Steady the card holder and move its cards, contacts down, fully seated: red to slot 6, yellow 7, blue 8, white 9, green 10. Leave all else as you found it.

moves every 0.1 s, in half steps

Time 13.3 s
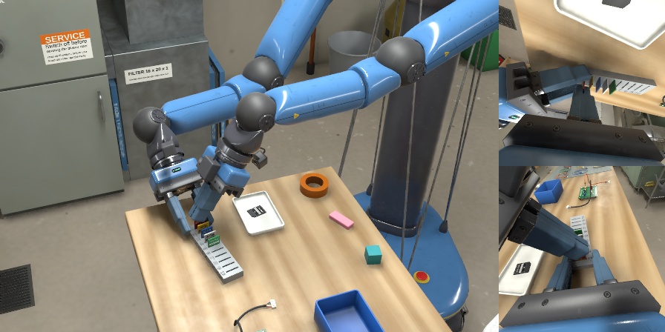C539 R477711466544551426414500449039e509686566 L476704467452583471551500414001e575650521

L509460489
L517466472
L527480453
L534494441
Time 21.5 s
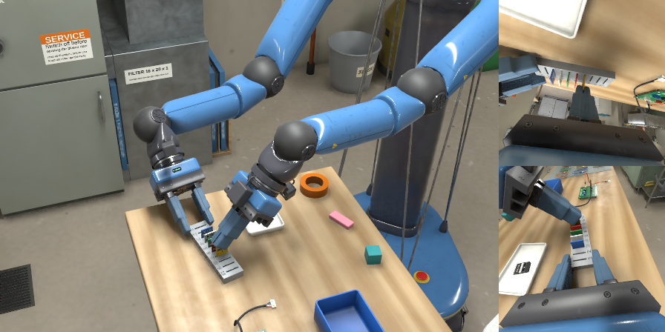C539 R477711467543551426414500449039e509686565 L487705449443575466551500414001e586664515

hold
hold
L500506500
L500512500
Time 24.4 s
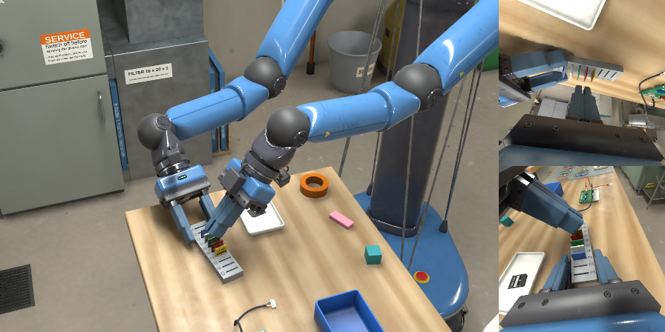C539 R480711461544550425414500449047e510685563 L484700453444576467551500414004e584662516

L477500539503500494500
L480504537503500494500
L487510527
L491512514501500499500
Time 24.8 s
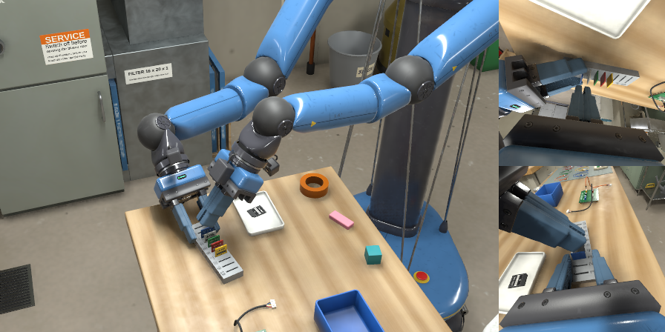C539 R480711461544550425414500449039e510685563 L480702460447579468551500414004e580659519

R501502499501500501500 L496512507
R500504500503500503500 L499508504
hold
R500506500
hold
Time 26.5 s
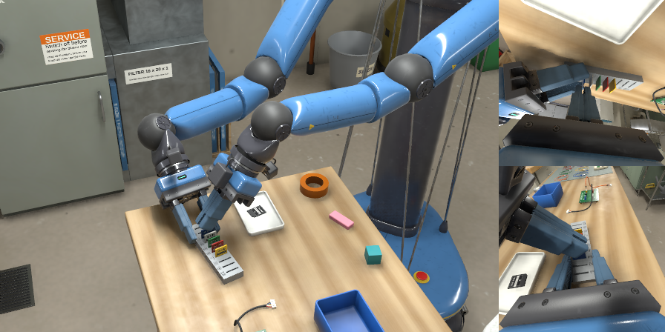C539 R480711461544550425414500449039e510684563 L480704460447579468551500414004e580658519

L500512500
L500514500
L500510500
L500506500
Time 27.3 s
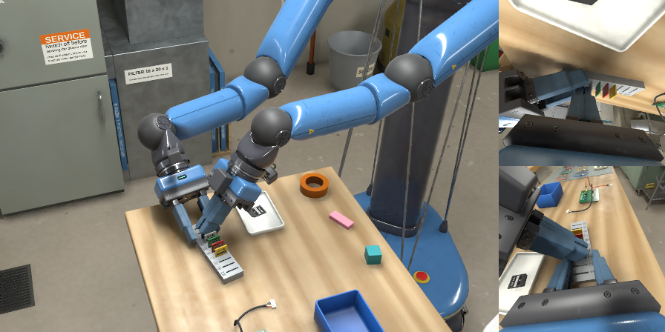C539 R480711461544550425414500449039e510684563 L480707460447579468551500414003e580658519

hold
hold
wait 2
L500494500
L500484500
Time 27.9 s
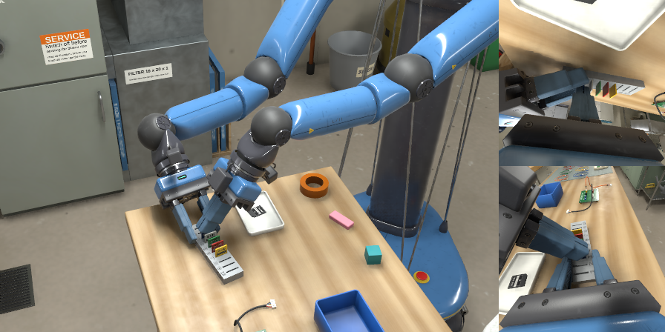C539 R481711461544550425414500449039e510684563 L480706460447579468551500414001e580658519

L500470500
L500458497
L507460487
L517466472
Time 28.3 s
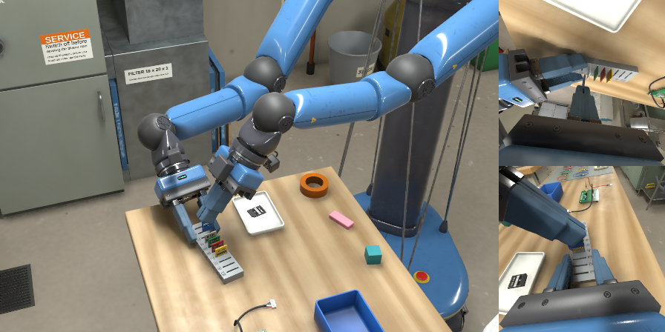C539 R481711461544550425414500449039e510684562 L481698459447579468551500414001e580658519

L527480453
L534494441
L534510446
L524520459
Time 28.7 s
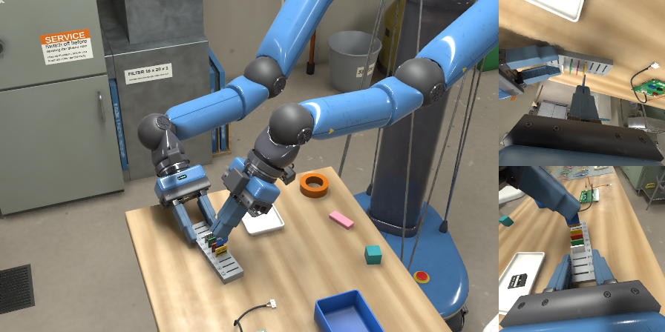C539 R481711461544550425414500449039e510684563 L488698447447579469551500414001e583657513

L511526477
L503528494
L500524500
L500518500
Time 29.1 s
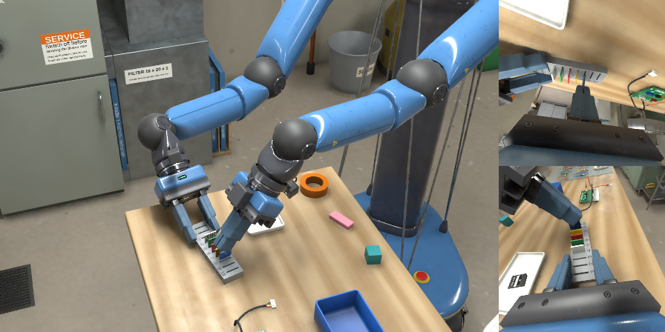C539 R481711461544550425414500449039e510684562 L489703446447579468551500414001e584657512

L500512500
L500510500
hold
hold
hold
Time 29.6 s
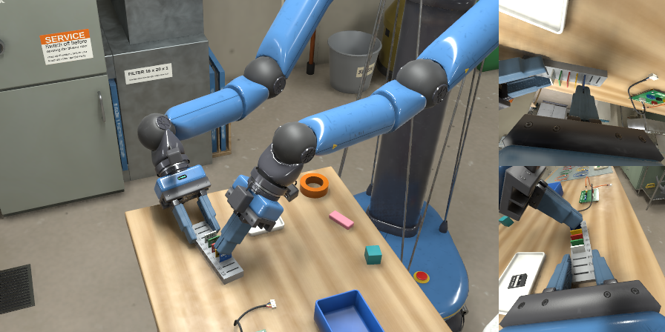C539 R481711461544550425414500449039e510684562 L489705446447579468551500414001e584657512

L499508499
L499514499
L500516500
L500514500
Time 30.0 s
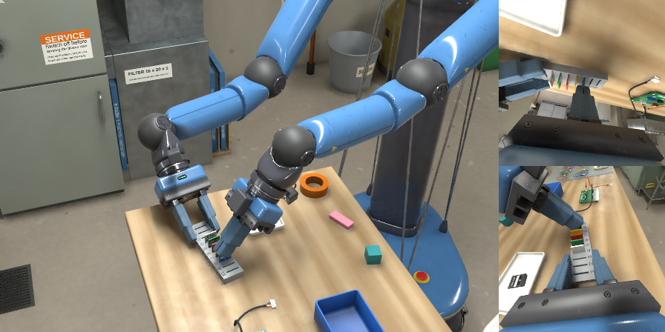C539 R481711461544550425414500449039e510684562 L489707445447579468551500414001e584657512

hold
hold
L500504500501500499510
L500502500501500499507
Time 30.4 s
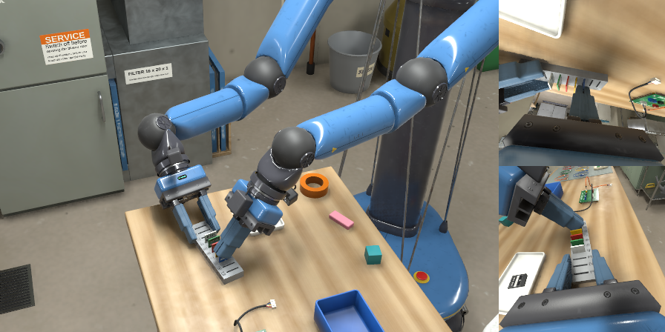C539 R481711461544550425414500449039e510684563 L489707445447579468551500414001e584656512

hold
hold
hold
hold
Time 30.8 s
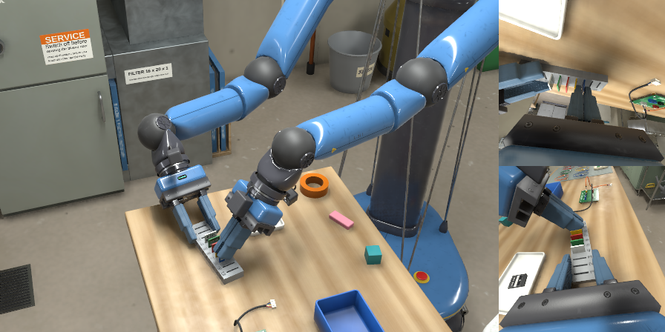C539 R481711461544550425414500449039e510684563 L489707446447579469551500414005e584656512

hold
L499480499
L497464500
L494466511499500501500
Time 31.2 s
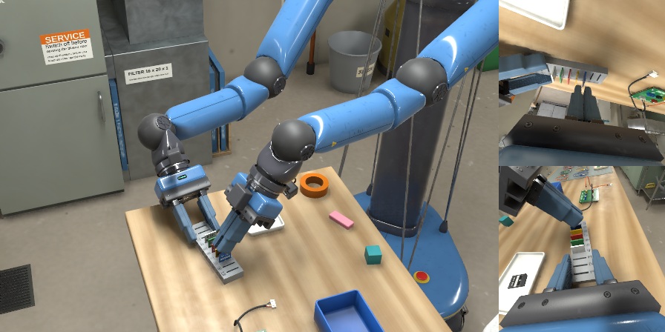C539 R481711461544550425414500449039e510684563 L488702446447579468551500414005e584656512

L487480524499500504500
L476492538497500506500
L470498547496500507500
L474506539497500506500
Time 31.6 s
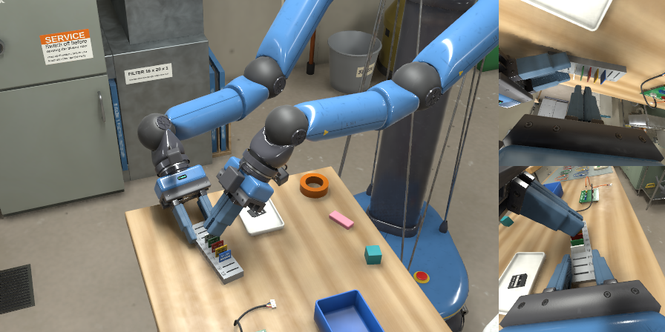C539 R481711461544550425414500449039e510684562 L483701455444576467551500414005e583661517

L483512528499500504500
L491514514
L497514506499500501500
hold
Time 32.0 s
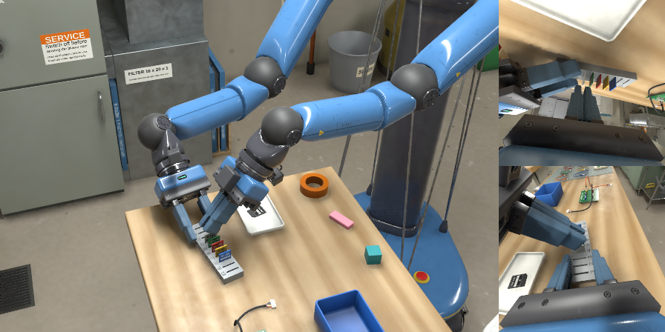C539 R481711461544550425414500449039e510684563 L482703458443574466551500414005e583664519

hold
hold
L499500499
hold
hold
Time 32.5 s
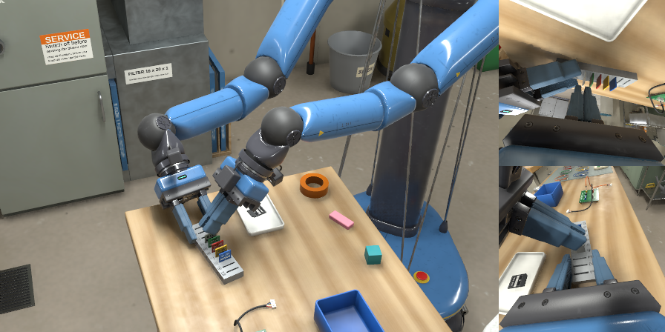C539 R481711461544550425414500449039e510684563 L482703457442574466551500414005e583664520

L500506500
L500512500
L500516500
L499514499
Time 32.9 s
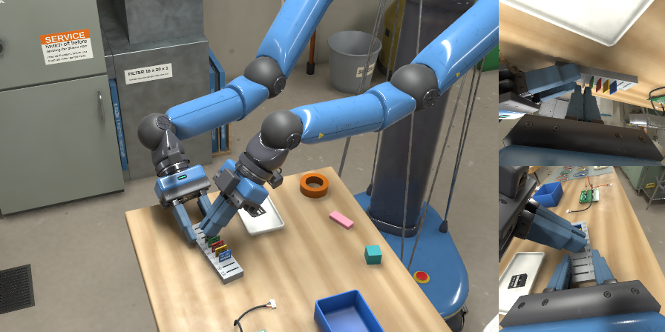C539 R481711461544550425414500449039e510684563 L482705457442574466551500414005e583664520

L499510499
L500506497
L501504499
hold
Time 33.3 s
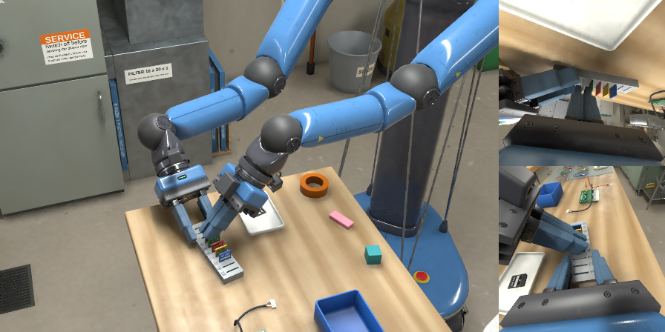C539 R481711461544550425414500449039e510684563 L481707457442574466551500414005e583664519

L500500500
L500500500500500500495
hold
hold
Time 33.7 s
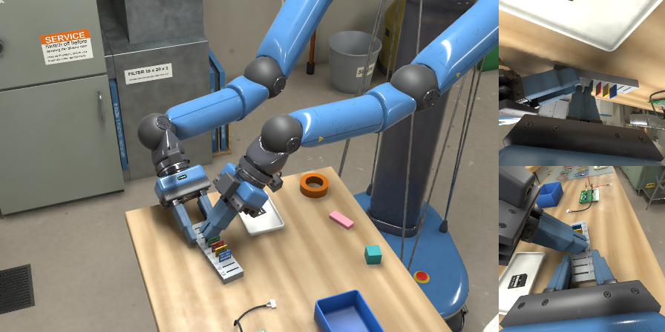C539 R481711461544550425414500449039e510684563 L482707457442574466551500414001e583664520

hold
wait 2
L500494500
L500484500
L499470499
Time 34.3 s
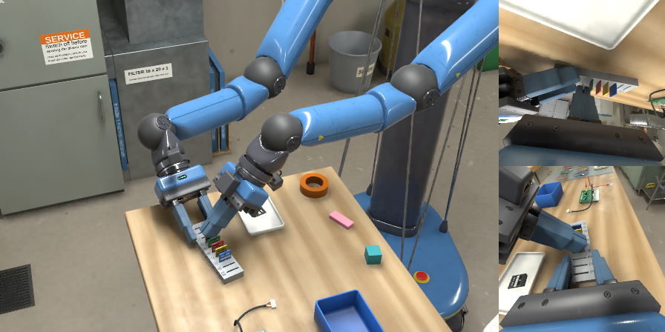C539 R481711461544550425414500449039e510684563 L482706457442574466551500414001e583664520

L500458497
L509460486
L517468472
L527480453
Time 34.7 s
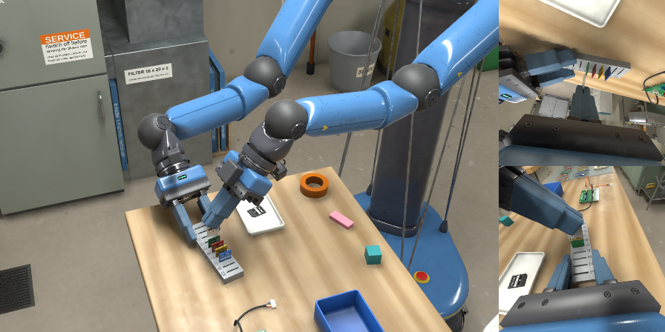C539 R481711461544550425414500449039e510684562 L483697454442574466551500414001e584663518

L533492442
L533510448
L526520461
L513528479
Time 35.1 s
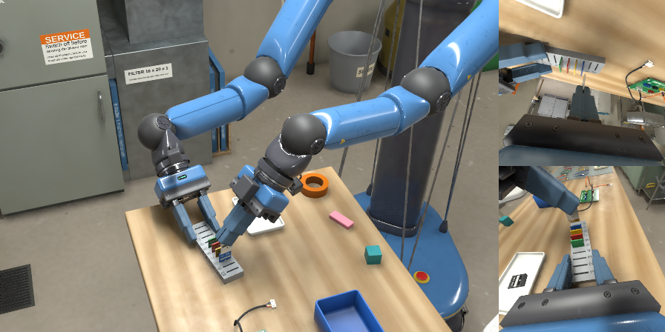C539 R481711461544550425414500449039e510684563 L490698443442574466551500414001e587662512

L503528492
L500524500
L500516500
L500514500
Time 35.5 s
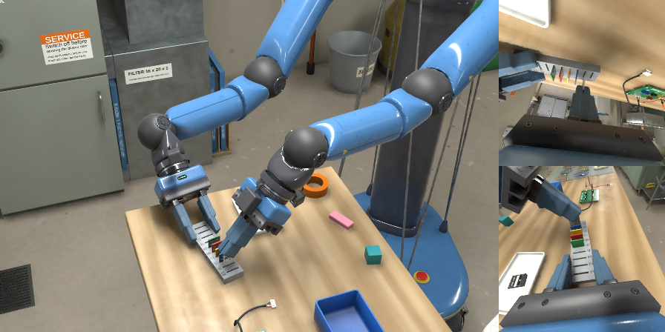C539 R481711461544550425414500449039e510684562 L491703442442574466551500414001e587662512

L500510500
hold
hold
L499502499
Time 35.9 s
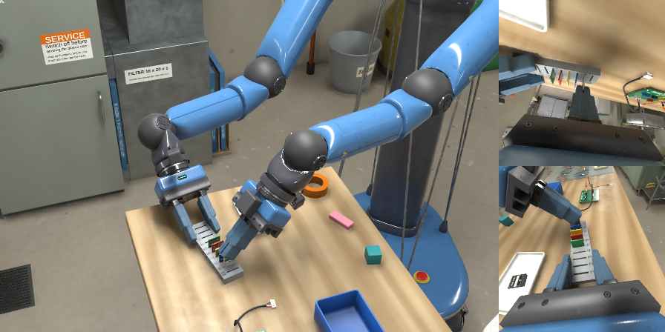C539 R481711461544550425414500449039e510684562 L491705442442574466551500414001e587662512

hold
hold
L499506499
L499512499
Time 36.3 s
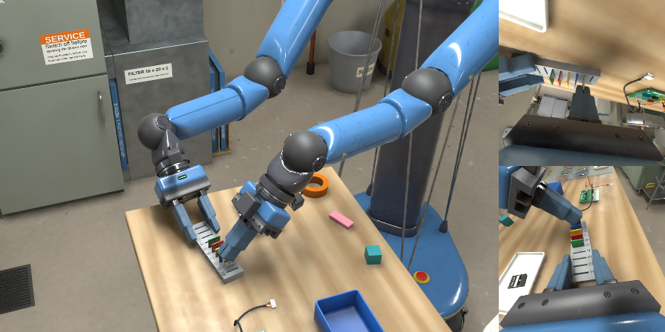C539 R481711461544550425414500449039e510684562 L490705442442574466551500414001e587662512

L500516500
L500514500
L500510500
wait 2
L500504500501500499510
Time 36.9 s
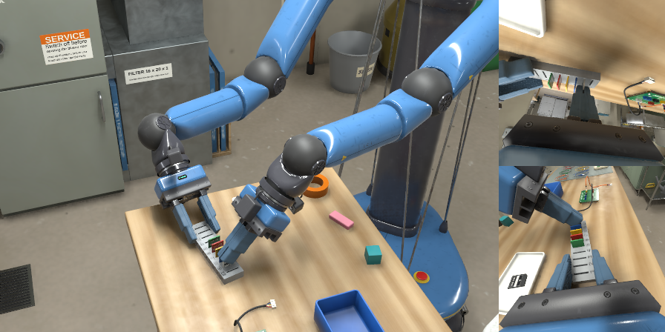C539 R481711461544550425414500449039e510684562 L490707442442574466551500414001e587662512

L500502500501500499506
hold
hold
hold
hold
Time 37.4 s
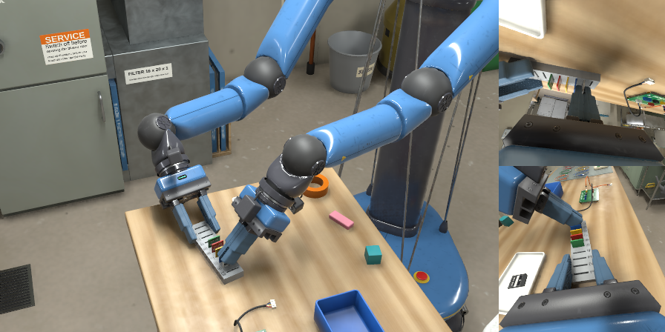C539 R481711461544550425414500449039e510684563 L491707442442574466551500414004e587662512

hold
hold
L500482497
L499464501
L493466513
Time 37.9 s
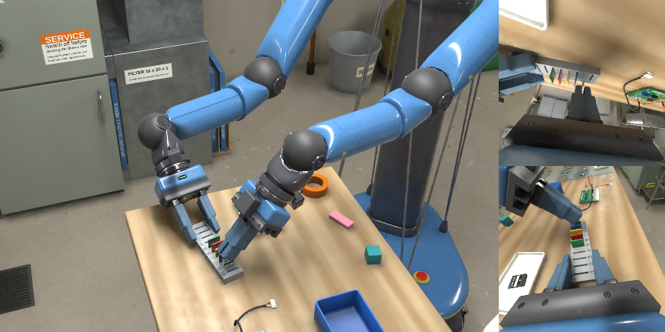C539 R481711461544550425414500449039e510684563 L490703442442574466551500414004e587662512

L486480525
L476492538
L471500545
L474508539
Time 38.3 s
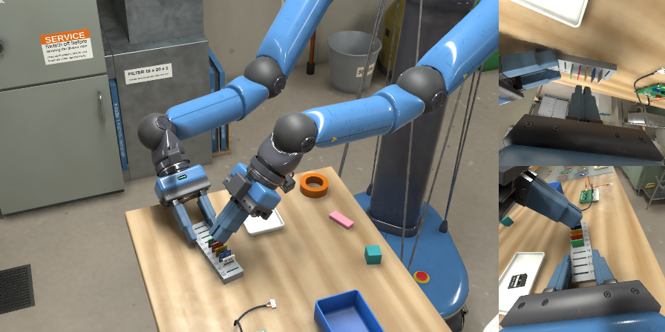C539 R481711461544550425414500449039e510684562 L486700450442574466551500414004e585663516

L481512527
L491512514
L499512504
L499508501
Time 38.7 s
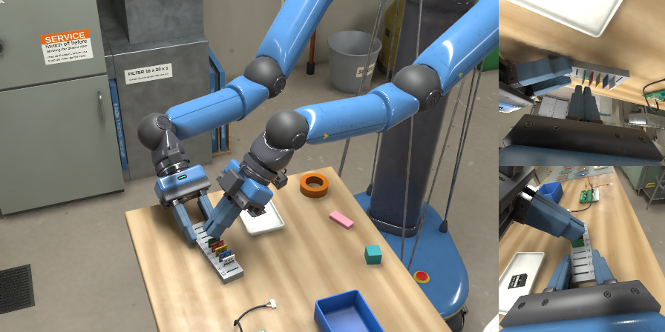C539 R481711461544550425414500449039e510684562 L483703454443574466551500414004e584663518

hold
hold
hold
L500506497
L500512497
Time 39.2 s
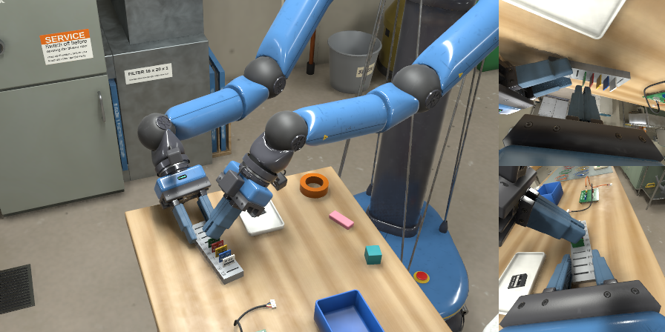C539 R481711461544550425414500449039e510684562 L483704454442574466551500414004e584663518

L500514500
L500514500
L500512500
L500506500
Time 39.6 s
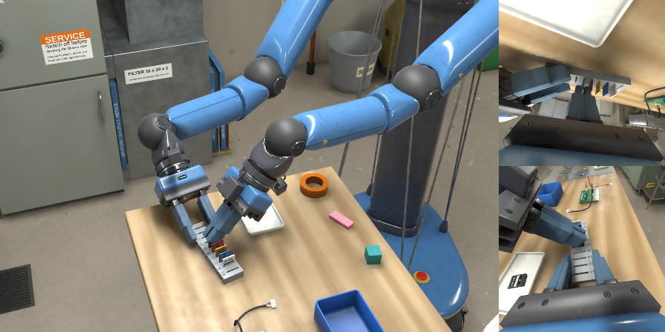C539 R481711461544550425414500449039e510684562 L483707454442574466551500414004e584664518

hold
L499500499500500500495
hold
L500500500
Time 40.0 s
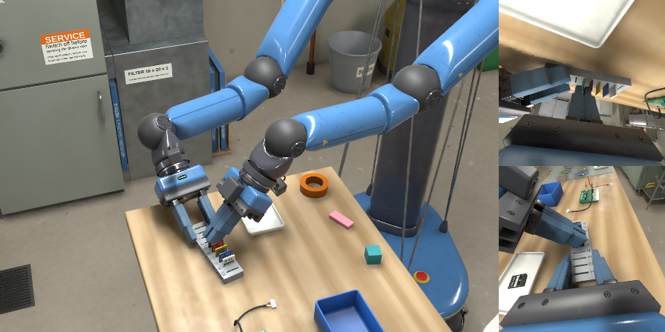C539 R481711461544550425414500449039e510684562 L483707454442574466551500414004e584663518

hold
hold
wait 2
L500494500
L500484500
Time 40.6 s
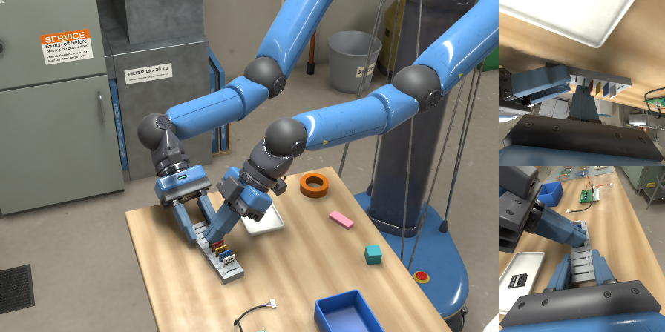C539 R481711461544550426414500449039e510684562 L483706454442574466551500414001e584664518

L499468499
L500456497
L507458487
L517468472
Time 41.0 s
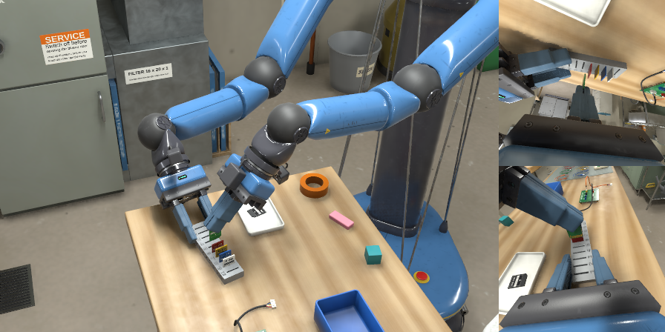C539 R481711461544550426414500449039e510684562 L484698452442574466551500414001e584663517

L529482452
L534494441
L531508446
L524520462
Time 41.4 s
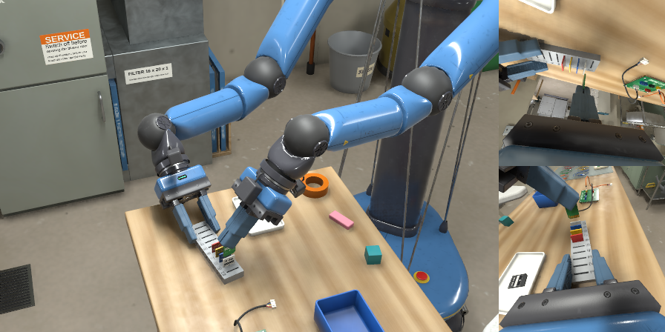C539 R481711461544550426414500449039e510684562 L491697441442574466551500414001e587661511

L513526479
L506528492
L500524500
L499518501
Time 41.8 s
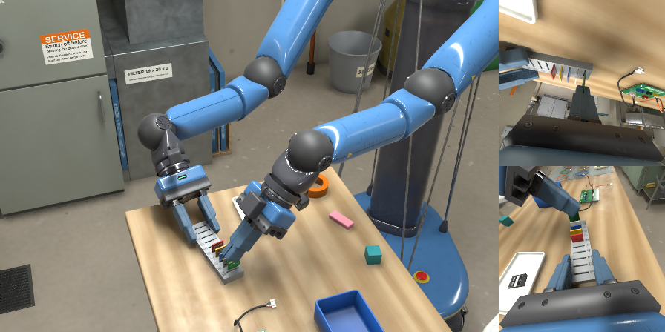C539 R481711461544550426414500449039e510684562 L492703439442574466551500414001e588661510

L500512500
L500510500
L499506499
hold
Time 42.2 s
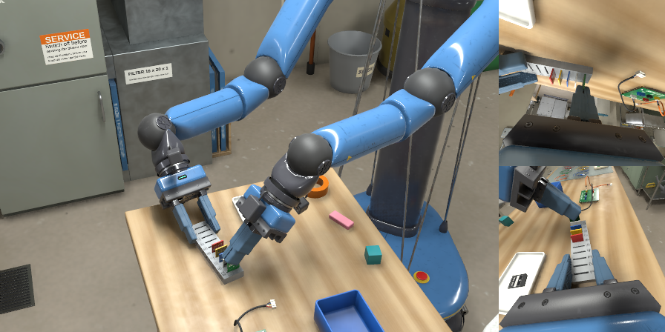C539 R481711461544550426414500449039e510684562 L492705439442574466551500414001e588661510

hold
hold
L500506500
L499512499
L499516499
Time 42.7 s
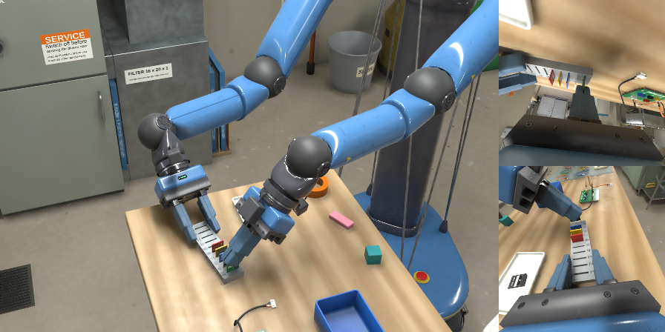C539 R481711461544550426414500449039e510684562 L492706439442574466551500414001e588660510

L500516500
hold
L500506500
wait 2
R500502500501500501523 L501504499500500500510
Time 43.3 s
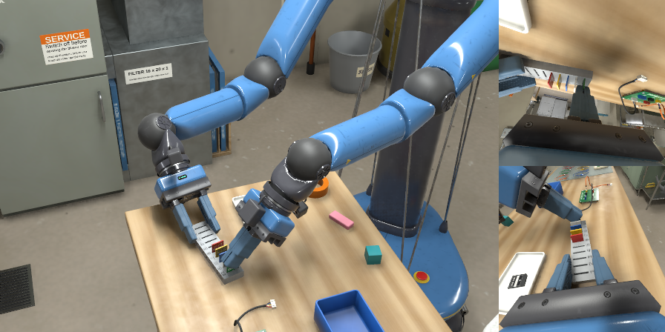C539 R481711461544550425414500449039e510684562 L492707439442574466551500414001e588660510

R500500500500500500500 L501502499500500500507
hold
hold
hold
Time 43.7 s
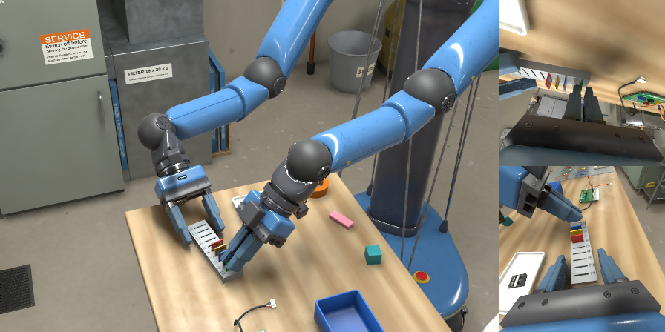C539 R481712461544550426414500449062e510685563 L492707439442574466551500414005e588661510

hold
hold
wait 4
L500498503
hold
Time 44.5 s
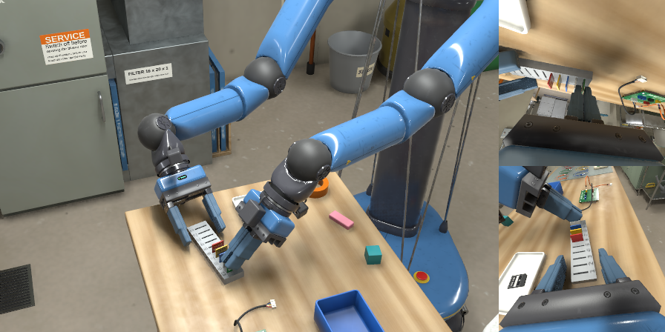C539 R481711461544550426414500449062e510685563 L492707439442574466551500414005e588661510

hold
hold
R497494506 L500480500
R493486513 L501458501
R486476525 L508444506
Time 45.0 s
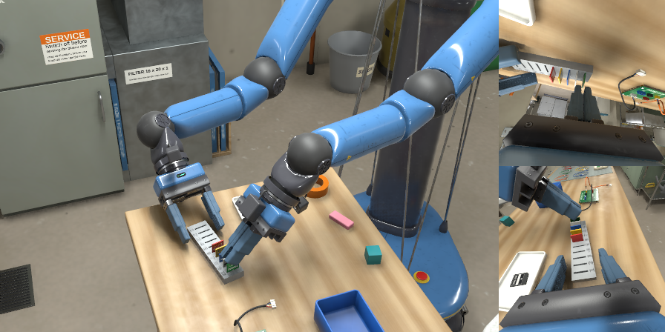C539 R480710462544550426414500449062e510685563 L492703439442574466551500414005e588661510

R479466538 L520442511500500500540
R474456548 L532442519500500500540
R473448549 L542446526500500500540
R474446545 L548456529501500499540
